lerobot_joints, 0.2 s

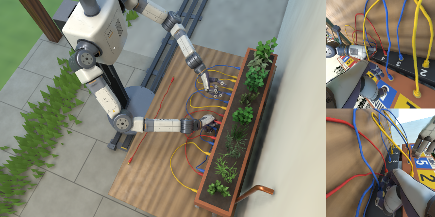R joints 42 29 -50 60 82 -31 -98, 716 -200 35, 67 -10 -74, 14 99 0, 3, tips 18 34 107, 19 58 108, 7 45 63, -10 43 56, -22 42 51. L joints 46 15 -60 81 16 -38 -79, 707 -18 168, 99 4 -16, 6 83 55, 27, tips 15 -26 124, 24 -68 125, 6 -68 125, -10 -40 66, -21 -39 59. Torso joints 780. Base. Camera 746 -736 1422, -23 37 -90, 94 32 -10
{"right_j1.pos": 42.1, "right_j2.pos": 29.1, "right_j3.pos": -49.7, "right_j4.pos": 59.8, "right_j5.pos": 82.2, "right_j6.pos": -31.3, "right_j7.pos": -97.9, "right_grip.pos": 3, "right_thumb_x.pos": 17.6, "right_thumb_y.pos": 33.6, "right_thumb_z.pos": 106.7, "right_index_x.pos": 19.4, "right_index_y.pos": 57.5, "right_index_z.pos": 108.5, "right_middle_x.pos": 6.7, "right_middle_y.pos": 45.2, "right_middle_z.pos": 62.6, "right_ring_x.pos": -10.4, "right_ring_y.pos": 42.9, "right_ring_z.pos": 55.7, "right_little_x.pos": -21.7, "right_little_y.pos": 41.7, "right_little_z.pos": 50.5, "left_j1.pos": 45.8, "left_j2.pos": 15.1, "left_j3.pos": -60.2, "left_j4.pos": 80.9, "left_j5.pos": 16.0, "left_j6.pos": -38.0, "left_j7.pos": -78.7, "left_grip.pos": 28, "left_thumb_x.pos": 14.7, "left_thumb_y.pos": -26.0, "left_thumb_z.pos": 124.1, "left_index_x.pos": 23.8, "left_index_y.pos": -67.6, "left_index_z.pos": 125.2, "left_middle_x.pos": 6.0, "left_middle_y.pos": -67.6, "left_middle_z.pos": 125.0, "left_ring_x.pos": -9.6, "left_ring_y.pos": -40.4, "left_ring_z.pos": 65.7, "left_little_x.pos": -20.9, "left_little_y.pos": -38.6, "left_little_z.pos": 59.1, "t1.pos": 779.7, "forward.pos": 0.0, "left.pos": 0.0, "turn_left.pos": 0.0}

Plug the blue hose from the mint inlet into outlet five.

{"right_j1.pos": 42.1, "right_j2.pos": 29.1, "right_j3.pos": -49.7, "right_j4.pos": 59.7, "right_j5.pos": 82.3, "right_j6.pos": -31.4, "right_j7.pos": -97.8, "right_grip.pos": 0, "right_thumb_x.pos": 18.6, "right_thumb_y.pos": 45.9, "right_thumb_z.pos": 100.2, "right_index_x.pos": 20.8, "right_index_y.pos": 46.0, "right_index_z.pos": 101.5, "right_middle_x.pos": 6.7, "right_middle_y.pos": 44.4, "right_middle_z.pos": 63.1, "right_ring_x.pos": -10.7, "right_ring_y.pos": 43.3, "right_ring_z.pos": 55.4, "right_little_x.pos": -21.3, "right_little_y.pos": 41.7, "right_little_z.pos": 50.5, "left_j1.pos": 45.8, "left_j2.pos": 15.1, "left_j3.pos": -60.2, "left_j4.pos": 80.9, "left_j5.pos": 15.9, "left_j6.pos": -38.0, "left_j7.pos": -78.7, "left_grip.pos": 28, "left_thumb_x.pos": 14.5, "left_thumb_y.pos": -25.6, "left_thumb_z.pos": 123.9, "left_index_x.pos": 23.8, "left_index_y.pos": -67.7, "left_index_z.pos": 125.1, "left_middle_x.pos": 6.1, "left_middle_y.pos": -67.7, "left_middle_z.pos": 124.8, "left_ring_x.pos": -9.6, "left_ring_y.pos": -40.5, "left_ring_z.pos": 65.6, "left_little_x.pos": -20.7, "left_little_y.pos": -38.7, "left_little_z.pos": 58.6, "t1.pos": 779.7, "forward.pos": 0.0, "left.pos": 0.0, "turn_left.pos": 0.0}
